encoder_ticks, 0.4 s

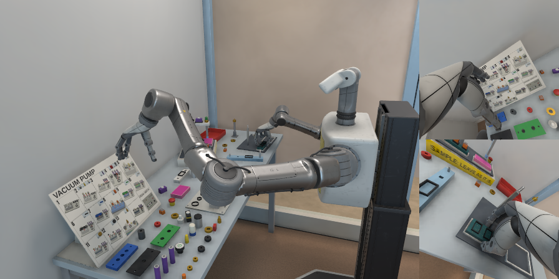R joints -13 57 25 118 53 -76 17, 459 -617 809, 1 -2 -100, 99 -16 1, 35, tips 14 25 134, 26 76 135, 7 76 135, -11 47 60. L joints 80 61 -45 93 69 -90 45, 743 300 1112, 0 0 -100, -100 0 0, 104, tips 9 10 133, 25 -112 135, 6 -113 135, -11 -113 131. Torso joints 596. Base. Camera 145 1240 1583, 31 -88 -36, -95 -31 -5
1899,2699,2327,3396,2649,1181,2241,35,14,25,134,26,76,135,7,76,135,-11,47,60,2959,2744,1532,3104,2832,1029,2555,104,9,10,133,25,-112,135,6,-113,135,-11,-113,131,596,0,0,2048

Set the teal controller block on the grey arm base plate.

1899,2699,2326,3394,2651,1180,2241,43,14,20,134,26,82,135,7,82,136,-11,46,62,2959,2744,1532,3104,2832,1029,2555,104,9,10,133,25,-112,135,6,-113,135,-11,-113,131,596,0,0,2048
